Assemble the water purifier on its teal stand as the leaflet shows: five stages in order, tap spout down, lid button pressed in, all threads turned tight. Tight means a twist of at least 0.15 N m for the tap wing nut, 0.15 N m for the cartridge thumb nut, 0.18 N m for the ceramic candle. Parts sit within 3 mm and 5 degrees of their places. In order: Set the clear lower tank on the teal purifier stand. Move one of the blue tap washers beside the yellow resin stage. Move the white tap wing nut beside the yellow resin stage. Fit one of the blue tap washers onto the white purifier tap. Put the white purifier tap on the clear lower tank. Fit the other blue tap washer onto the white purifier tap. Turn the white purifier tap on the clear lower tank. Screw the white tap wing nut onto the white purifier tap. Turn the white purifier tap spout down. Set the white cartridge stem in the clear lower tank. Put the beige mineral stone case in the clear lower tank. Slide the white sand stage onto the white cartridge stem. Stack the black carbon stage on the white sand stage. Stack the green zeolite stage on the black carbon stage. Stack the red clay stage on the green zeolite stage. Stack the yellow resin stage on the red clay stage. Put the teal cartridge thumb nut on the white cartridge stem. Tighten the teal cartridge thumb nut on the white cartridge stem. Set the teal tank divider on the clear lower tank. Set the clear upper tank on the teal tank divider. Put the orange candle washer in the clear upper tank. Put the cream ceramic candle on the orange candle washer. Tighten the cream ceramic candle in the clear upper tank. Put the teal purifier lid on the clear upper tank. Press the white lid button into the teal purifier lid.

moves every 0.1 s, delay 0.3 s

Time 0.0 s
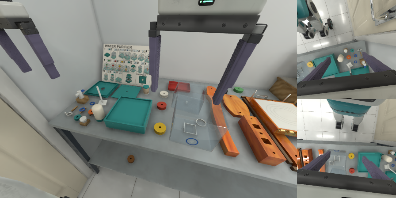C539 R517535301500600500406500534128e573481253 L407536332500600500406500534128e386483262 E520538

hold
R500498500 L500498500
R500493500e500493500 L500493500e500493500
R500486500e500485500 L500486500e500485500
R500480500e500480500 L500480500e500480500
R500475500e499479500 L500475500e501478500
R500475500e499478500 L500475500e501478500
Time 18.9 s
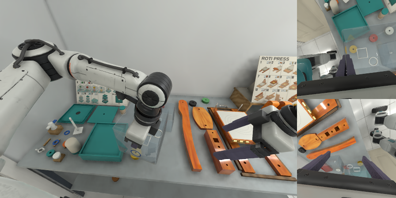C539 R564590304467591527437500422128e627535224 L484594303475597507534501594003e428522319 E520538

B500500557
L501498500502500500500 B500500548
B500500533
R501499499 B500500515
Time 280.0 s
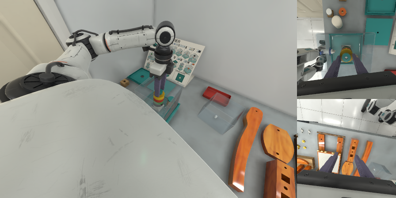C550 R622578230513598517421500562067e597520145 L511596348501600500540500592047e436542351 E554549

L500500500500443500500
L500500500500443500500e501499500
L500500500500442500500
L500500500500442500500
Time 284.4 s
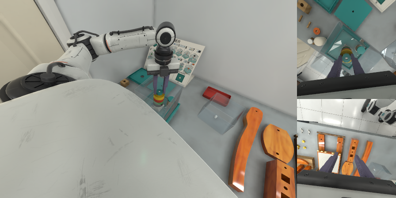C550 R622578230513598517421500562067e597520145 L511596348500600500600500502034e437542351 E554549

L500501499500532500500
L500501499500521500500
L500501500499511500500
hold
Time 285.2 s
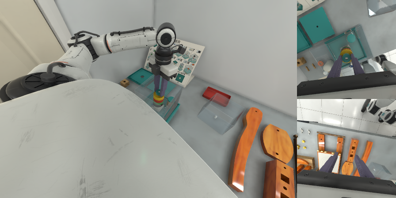C550 R622579230513598517421500562067e597521145 L511597348499600499558500418034e437542351 E554549

hold
hold
hold
hold
L500500500500496500500
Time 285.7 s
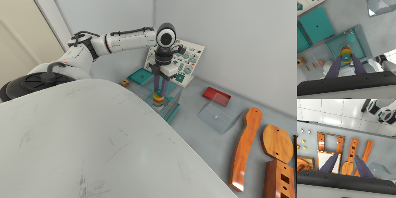C550 R622579230513598517421500562067e597521145 L511597348499600499558500419047e437542351 E554549

L500499500500490500500
L500499501500481500500
L500499501500470500500
L500500500500460500500
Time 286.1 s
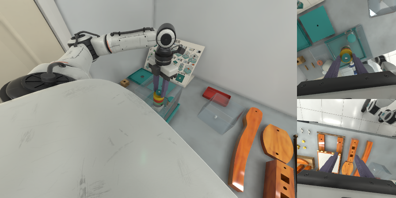C550 R622579230513598517421500562067e597520145 L511597348499600499562500421046e437543351 E554549

L500500500501451500500
L500500500501447500500e498498500
L500500500500445500500
L500500500500444500500
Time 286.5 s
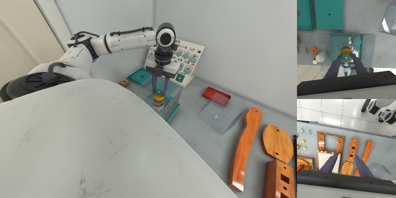C550 R622579230513598517421500562067e597520145 L511597348500600499592500461046e437543351 E554549

L500500500500444500500
L500500500500445500500
L500500500500445500500
L500500500500445500500e501499500
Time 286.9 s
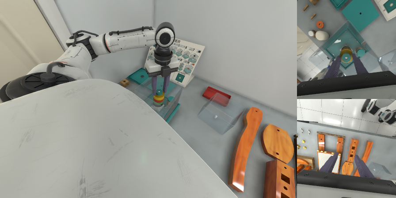C550 R622578230513598517421500561067e597520145 L511597348501600499591500542046e436542351 E554549

L500500500500445500500
L500500500500444500500
L500500500499444500500
L500500500499445500500
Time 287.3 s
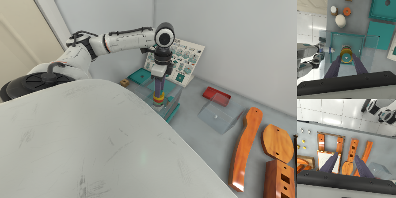C550 R622578230513598517421500561067e597520145 L511597348501600500529499596046e436542351 E554549

L500500500500445501500e501499501
L500500500500445501500
L500500500500445500500
L500500500500444500500
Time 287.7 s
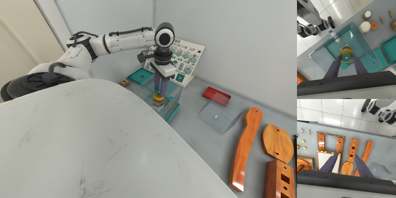C550 R622578230513598517421500561067e597520145 L511597348501600500448500585046e436543351 E554549

L500500500500444500500
L500500500500445500500
L500500500500445500500e499499500
L500500500500449500500
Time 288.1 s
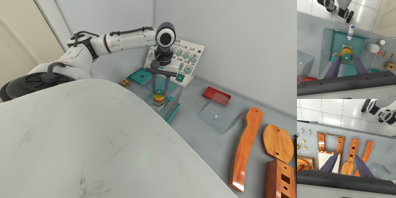C550 R622578230513598517421500562067e597520145 L511596348500600501402500518046e437543351 E554549

L500500500500455500500
L500500500500465500500
L500500500500476500500
L500500500500486500491
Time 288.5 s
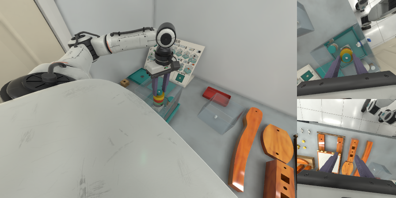C550 R622578230513598517421500561067e597520145 L511597348499600500418500443046e437543351 E554549

L500500500500494500500
hold
hold
L500500500500500500491
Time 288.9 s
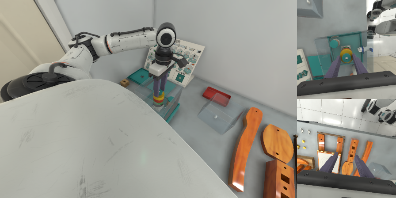C550 R622578230513598517421500561067e597520145 L511597348499600500441499420046e437543351 E554549

hold
hold
hold
L500500500500504500491
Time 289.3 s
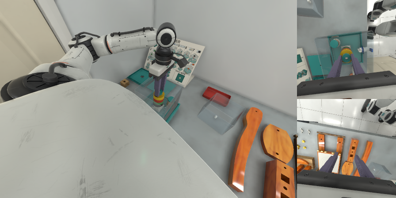C550 R622578230513598517421500562067e597520145 L511597348499600500441499419035e437543351 E554549

L499501499500510500500
L499501499500520500500
L500501500500531500500
L500501500500542500500
L500501500500551500500e498498500
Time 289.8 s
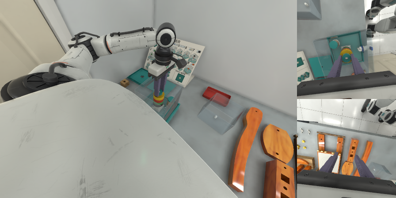C550 R622578230513598517421500562067e597520145 L511597348500600500435500424035e437543351 E554549

L500501500500556500500
L500501500500557500500
L500501500500558500500
L500501500500558500500
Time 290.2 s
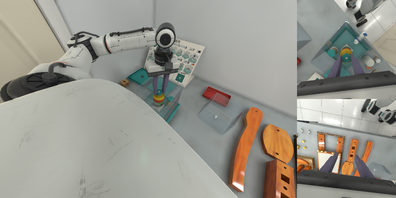C550 R622578230513598517421500562067e597520145 L511597348500600501401500485034e437543351 E554549

L500501500500558500500
L501501500500558500500e498498500
L501501500499558500500
L501501499499558500500
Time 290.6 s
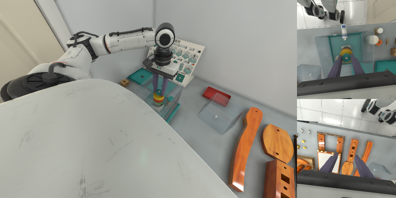C550 R622578230513598517421500562067e597520145 L511597348500600501425500566034e436543351 E554549

L500501499500558500500
L500501499500558500500
L500501499499558500500
L500501499499558500500e499498500
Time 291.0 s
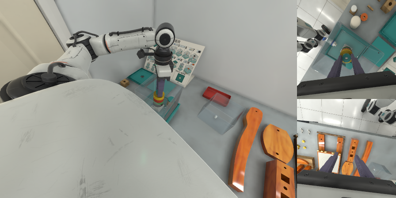C550 R622578230513598517421500561067e597520145 L511597348501600500503500600034e436542351 E554549

L500501499499558500500
L500501499499558500500
L500501499499558500500
L500501499500558500500
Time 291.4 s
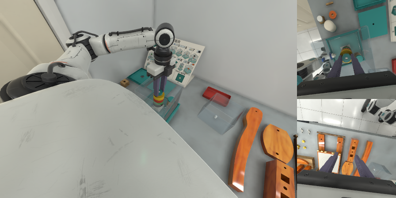C550 R622578230513598517421500561067e597520145 L511597348501600500572499570034e436542351 E554549

L500501499500558500500
L500501500500558500500
L500501500499554500500e502496501
L500501500499547500500
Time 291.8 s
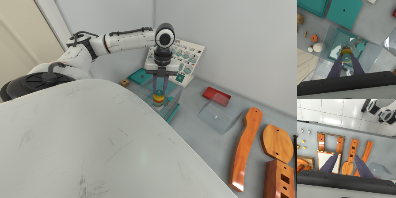C550 R622579230513598517421500561067e597520145 L511597348500600499598500479034e436543351 E554549

L500501499500538500500
L500501499500527500500
L500501500499516500500
hold
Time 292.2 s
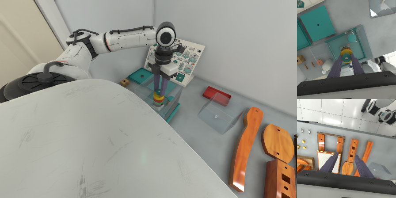C550 R622578230513598517421500562067e597520145 L511596348499600499556500417034e437541351 E554549

L500501499500501500500
hold
hold
L500501500
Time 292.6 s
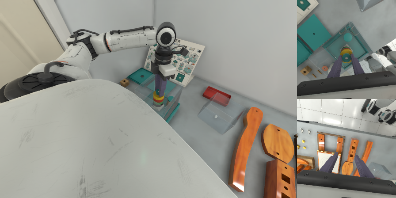C550 R622578230513598517421500561067e597520145 L511596348499600499538500407034e437541351 E554549

L500501500499499500512
hold
hold
hold
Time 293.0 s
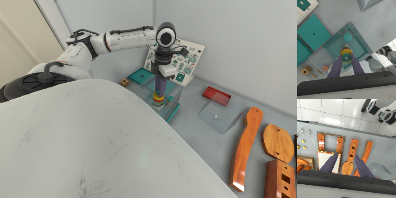C550 R622578230513598517421500561067e597520145 L511596348499600500538500407034e437541351 E554549

L500500500500496500500
L500499500500490500500
L500499500500481500500
L500499500500470500500
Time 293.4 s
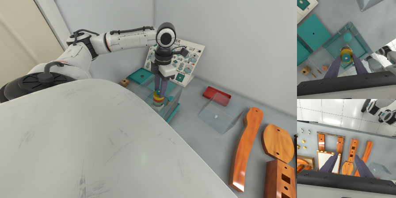C550 R622578230513598517421500561067e597520145 L511597347499600499539499408046e437541351 E554549

L500500500501459500500
L500500500501451500500
L500500500500447500500
L501500500500445500500
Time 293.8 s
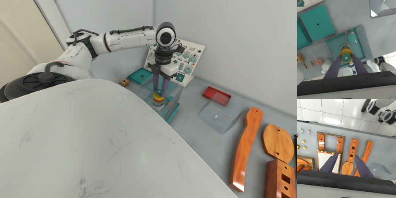C550 R622578230513598517421500561067e597520145 L511596347500600499569499428046e437541351 E554549

L501500501500444500500
L500500500500445500500
L500500500500445500500e500496500
L500500500500445500500
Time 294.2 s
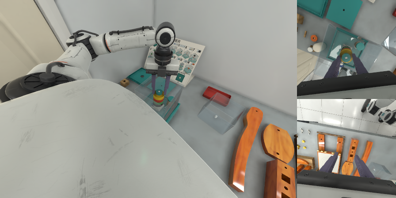C550 R622578230513598517421500561067e597520145 L511596347500600499599500489047e436542351 E554549

L500500500500449500500
L500500500500455501500
L500500500500465501500
L500500500500476500500
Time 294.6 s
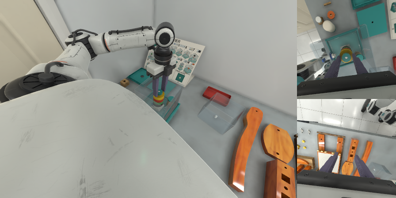C550 R622578230513598517421500562067e597520145 L511597347501600500568499573046e436541351 E554549

L500500500500486500491
L500500500500494500500
hold
hold
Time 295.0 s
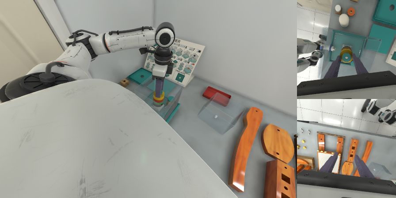C550 R622578230513598517421500561067e597520145 L511597347501600500527500596046e436542351 E554549

L500500500500500500491
hold
L500500500500500500491
hold
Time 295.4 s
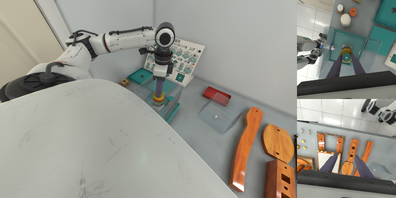C550 R622578230513598517421500562067e597520145 L511597347501600500524500597034e436542351 E554549

L500500500500504500500
L500501500500510500500
L499501500500520500500
L499501500500531500500
L500501500500542500500
